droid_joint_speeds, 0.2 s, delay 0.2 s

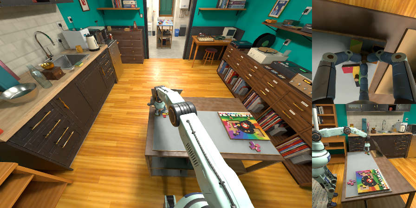R joints -17 73 38 -2 64 39, 658 201 827, 0 0 -100, 93 -36 0, 16, tips 0 -15 132, 14 8 133, -14 8 133. Torso joints 309. Base. Camera 50 212 1563, 70 2 -72, 3 -100 0

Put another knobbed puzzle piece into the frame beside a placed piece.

[0.00, 0.01, -0.03, 0.00, 0.02, 0.00, 0.96, 0.000, 0.001, 0.000, 0.001, -0.002, 0.000, 0.015, -0.007, 0.001, 0.000, 0.000, 0.000, 0.00]
